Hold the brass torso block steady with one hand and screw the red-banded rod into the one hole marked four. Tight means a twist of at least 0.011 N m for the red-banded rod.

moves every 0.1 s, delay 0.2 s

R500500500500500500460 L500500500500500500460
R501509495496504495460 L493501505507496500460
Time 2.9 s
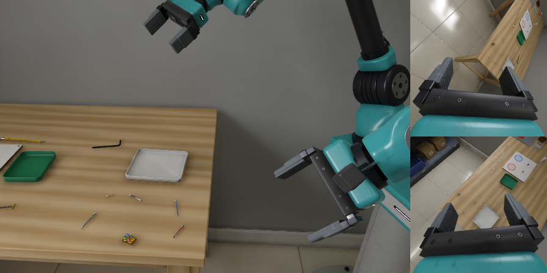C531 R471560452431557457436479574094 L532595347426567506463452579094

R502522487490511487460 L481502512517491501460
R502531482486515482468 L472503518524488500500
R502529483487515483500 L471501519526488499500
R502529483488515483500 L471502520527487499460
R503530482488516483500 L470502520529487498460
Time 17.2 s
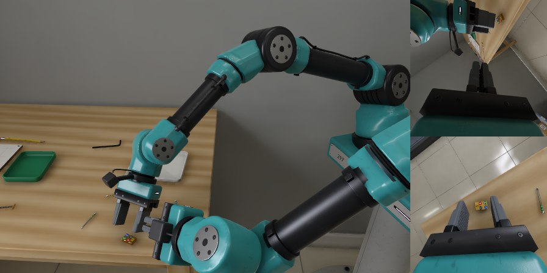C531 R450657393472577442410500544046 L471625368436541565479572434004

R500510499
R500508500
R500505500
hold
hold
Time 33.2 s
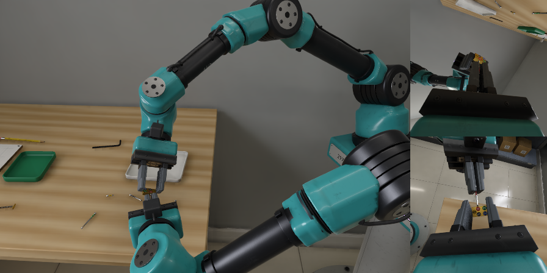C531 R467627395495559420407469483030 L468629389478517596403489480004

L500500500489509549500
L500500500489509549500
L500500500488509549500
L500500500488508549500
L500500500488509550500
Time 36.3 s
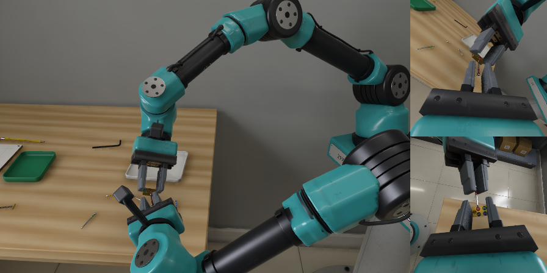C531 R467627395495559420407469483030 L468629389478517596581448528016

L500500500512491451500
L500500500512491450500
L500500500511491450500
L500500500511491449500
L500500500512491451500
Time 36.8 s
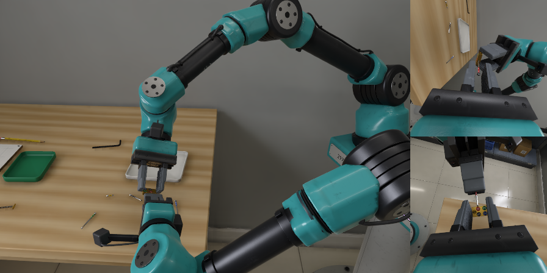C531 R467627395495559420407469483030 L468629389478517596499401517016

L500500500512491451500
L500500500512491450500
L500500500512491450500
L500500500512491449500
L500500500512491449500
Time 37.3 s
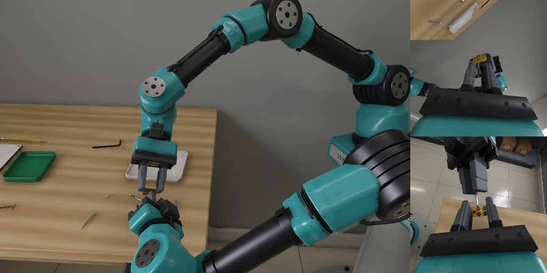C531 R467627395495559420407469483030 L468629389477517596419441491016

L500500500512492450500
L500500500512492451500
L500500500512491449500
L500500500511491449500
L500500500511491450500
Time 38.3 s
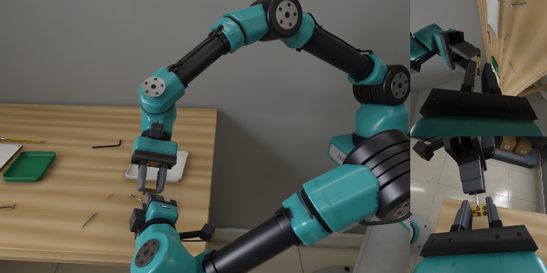C531 R467627395495559420407469483030 L468629389478517596481596479016

L500500500511492454500
L500500500507495471500
L500500500503498489500
hold
hold
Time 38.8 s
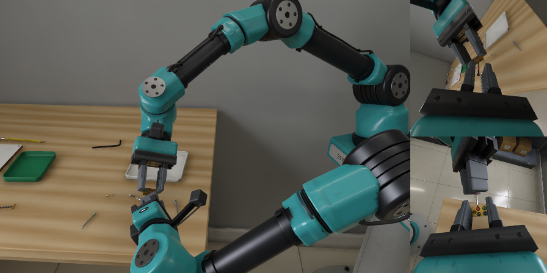C531 R467627395495559420407469483030 L468629389478517596544590495016

L500500500499500500493
hold
L500500500500500500493
L500500500500500500497
hold
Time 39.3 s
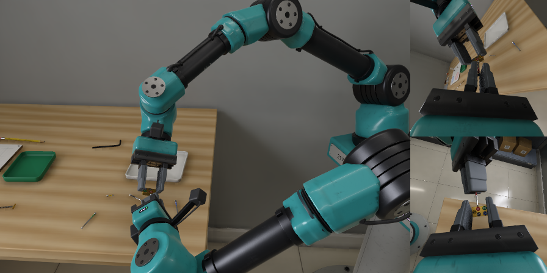C531 R467627395495559420407469483030 L468629389478517596544590494008

L500500500500500501497
L500500500500500501497
hold
L500500500500501503500
L500500500496504520500
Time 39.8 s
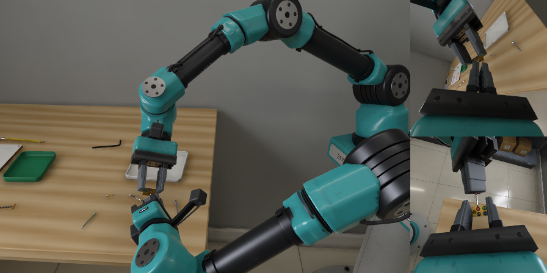C531 R467627395495559420407469483030 L468629389478517596543590494004

L500500500491507540500
L500500500488508549500
L499500500488509550500
L499500500488509550500
L500500500488509550500
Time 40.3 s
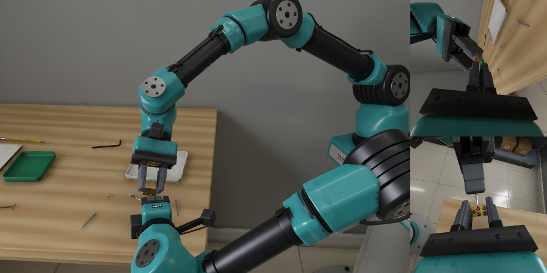C531 R467627395495559420407469483030 L468629389478517596476595478004

L500500500488509550500
L500500500488509549500
L500500500489509549500
L500500500489509550500
L500500500488509551500
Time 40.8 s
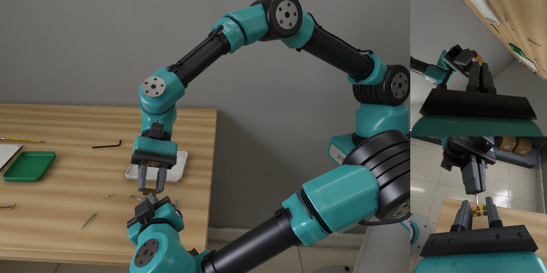C531 R467627395495559420407469483030 L468629389478517596405521475004

L500500500488508550500
L500500500488508550500
L500500500488509550500
L500500500488509551500
L500500500489509550500
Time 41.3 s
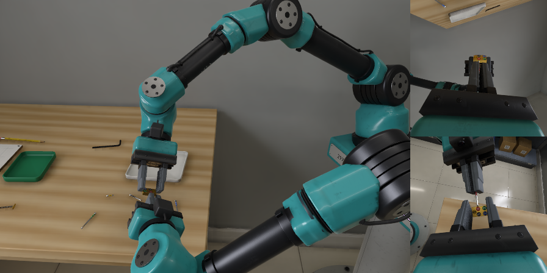C531 R467627395495559420407469483030 L468629389478517596421439493004

L500500500488509550500
L500500500488509550500
L500500500488509551500
L500500500489509550500
L500500500488509549500
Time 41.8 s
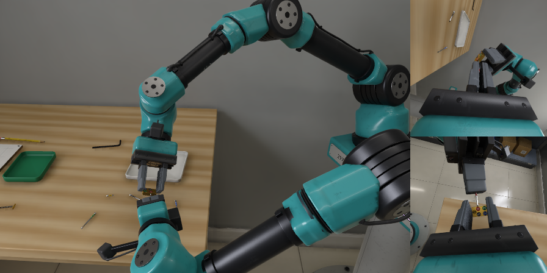C531 R467627395495559420407469483030 L468629389478517596505402519004

L500500500488509551500
L500500500489509550500
L500500500489509549500
L500500500488509550500
L500500500488509551500
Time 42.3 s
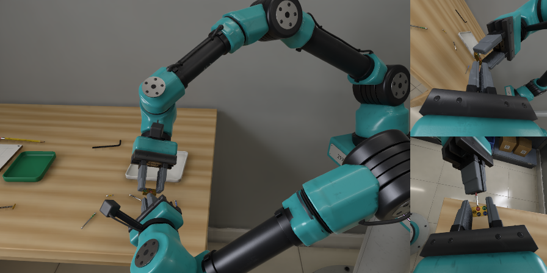C531 R467627395495559420407469483030 L468629389478517596583452528004

L500500500488509550500
L500500500488509549500
L500500500488509550500
L500500500489508547512
L500500500493505529500
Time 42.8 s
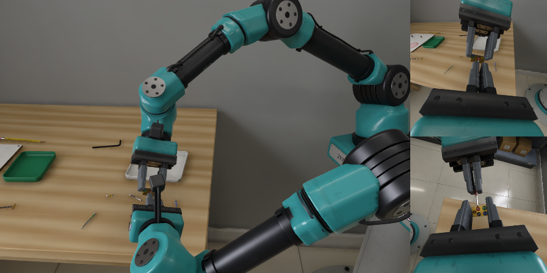C531 R467627395495559420407469483030 L468629389478517596588545512004

L500500500498502510500
hold
hold
hold
L500500500505496479500
L500500500510493458500
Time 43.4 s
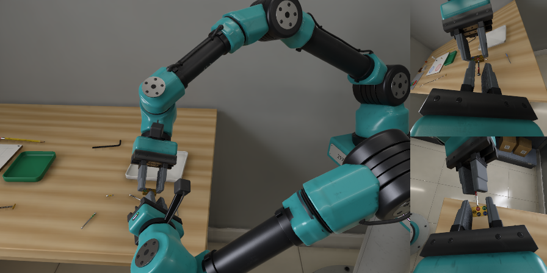C531 R467627395495559420407469483030 L468629389478517596574567506016

L500500500511492451500
L500501500511491450500
L500500500512491450500
L500500500512491451500
L500500500512491450500
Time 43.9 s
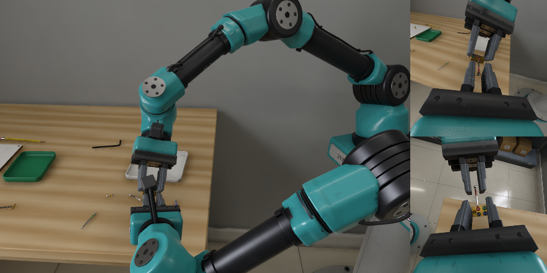C531 R467627395495559420407469483030 L468629389478517596597495523016

L500500500512491450500
L500500500512491449500
L500500500511491449500
L500500500511491449500
L500500500512491451500
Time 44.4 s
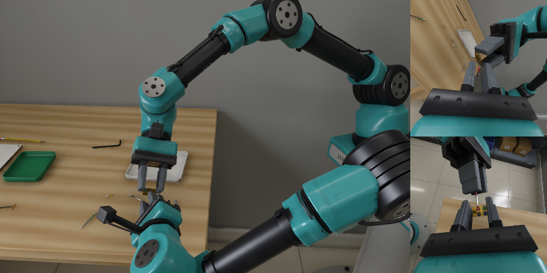C531 R467627395495559420407469483030 L468629389478517596546415525016

L500500500512491450500
L500500500512491450500
L500500500512491450500
L500500500511491450500
L500500500512491449500
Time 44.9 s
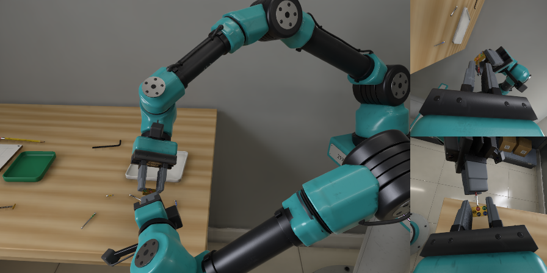C531 R467627395495559420407469483030 L468629389478516596455411505016

L500499500512491451500
L500500500512491450500
L500500500512491449500
L500500500512492449500
L500500500511492451500
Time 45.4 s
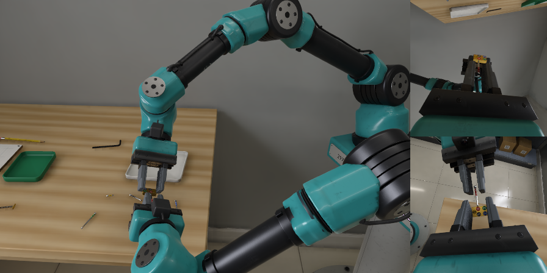C531 R467627395495559420407469483030 L468629389477517596403487479016

L500501500511491451500
L500500500512491450500
L500500500512491450500
L500500500512491450500
L500500500512491451500
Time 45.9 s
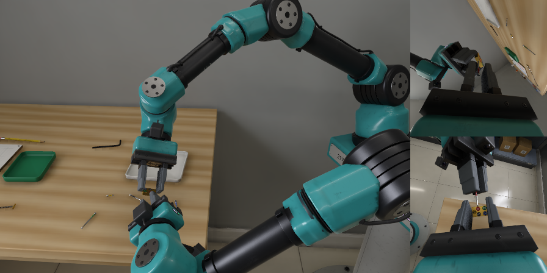C531 R467627395495559420407469483030 L468629389478517596438574473016

L500500500512491451500
L500500500511491450500
L500500500511492453500
L500500500507495472500
hold
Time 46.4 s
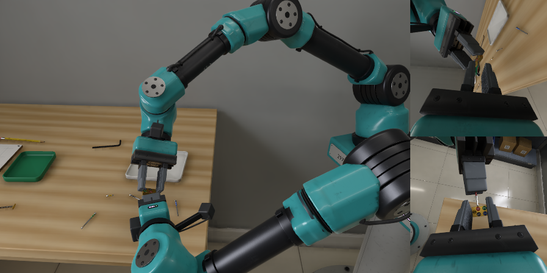C531 R467627395495559420407469483030 L468629389477517596528595489016

hold
L500500500500500500500
hold
L500500500500500500493
hold
hold
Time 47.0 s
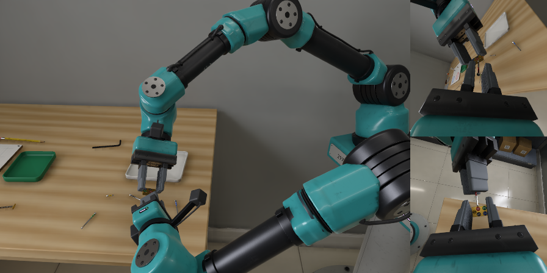C531 R467627395495559420407469483030 L468629389477517596544590494014

L500500500500500500497
hold
L500500500500500500497
hold
hold
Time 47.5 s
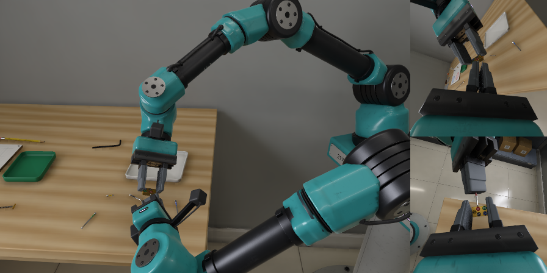C531 R467627395495559420407469483030 L468629389477517596544590494004

L500500500499501503500
L500500500495504521500
L500500500491507540500
L500500500489509548500
L500500500488509550500
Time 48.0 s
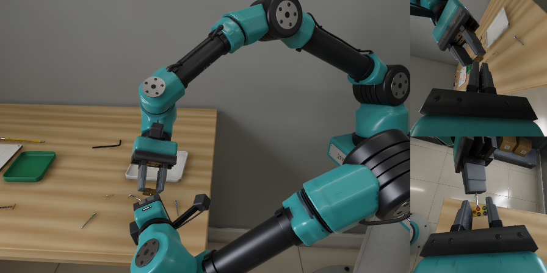C531 R467627395495559420407469483030 L468629389477517596514598486004

L500500500488509550500
L500500500488509549500
L500500500488509550500
L500500500488509551500
L500500500488509550500
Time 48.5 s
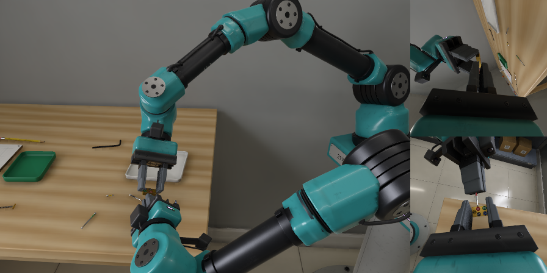C531 R467627395495559420407469483030 L468629389478517596428563472004

L500500500488509551500
L500500500489509550500
L500500500488509550500
L500500500488509550500
L500500500488509549500
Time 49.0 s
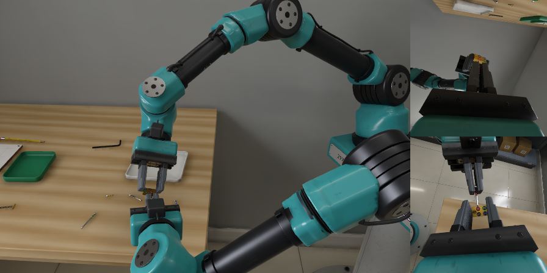C531 R467627395495559420407469483030 L468629389478517596406472483004

L500500500489509549500
L500500500489509549500
L500500500488509550500
L500500500488509550500
L500500500489509550500
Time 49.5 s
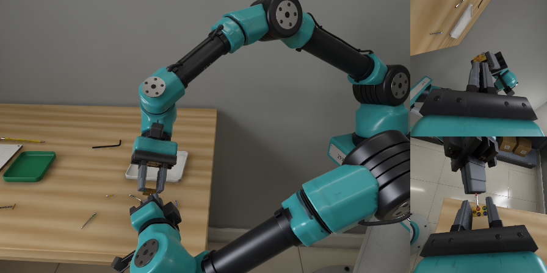C531 R467627395495559420407469483030 L468629389478517596467406509004

L500500500489509551500
L500500500489508549500
L500500500488509551500
L500500500488509550500
L500500500488509550500
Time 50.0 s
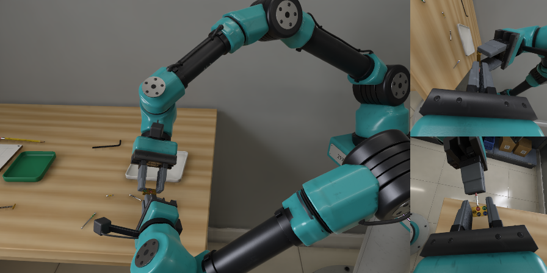C531 R467627395495559420407469483030 L468629389478517596558423527004

L500500500488509550500
L500500500489509549500
L500500500489509550500
L500500500488509549500
L500500500488509551500
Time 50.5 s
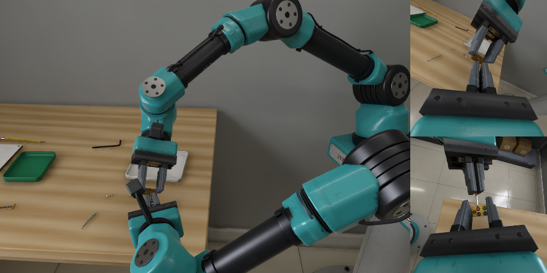C531 R467627395495559420407469483030 L468629389478517596597507521004

L500500500489508547512
L500500500493505529500
L500500500497502511500
L500500500500501502500
hold
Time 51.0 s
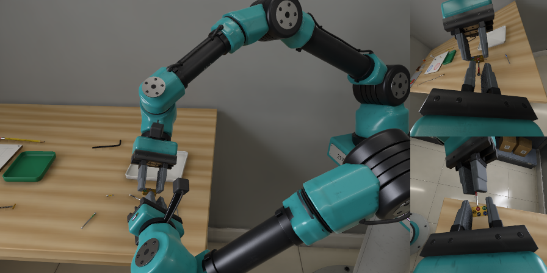C531 R467627395495559420407469483030 L468629389477517596574567505016

hold
L500500500505496479500
L500500500510492458500
L500500500511491450500
L500500500512491450500
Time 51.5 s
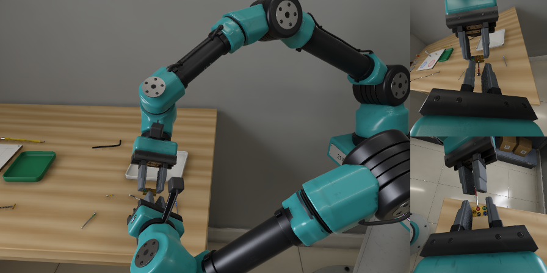C531 R467627395495559420407469483030 L468629389478517596590541514016

L500500500512491451500
L500500500512491449500
L500500500512491450500
L500500500512491450500
L500500500511492451500
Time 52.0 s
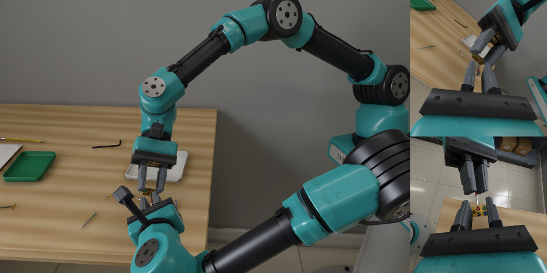C531 R467627395495559420407469483030 L468629389477517596580447528016

L500500500511492450500
L500500500512491450500
L500500500512490450500
L500500500511491451500
L500500500511491451500
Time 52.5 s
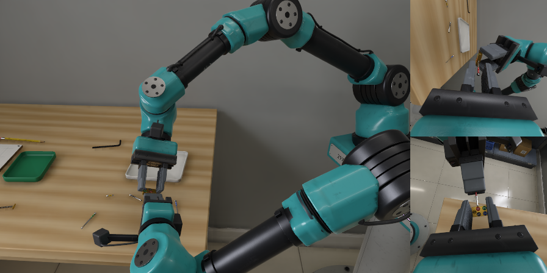C531 R467627395495559420407469483030 L468629389478517596499401517016

L500500500512491450500
L500500500512491451500
L500500500512491450500
L500500500512491450500
L500500500512492451500
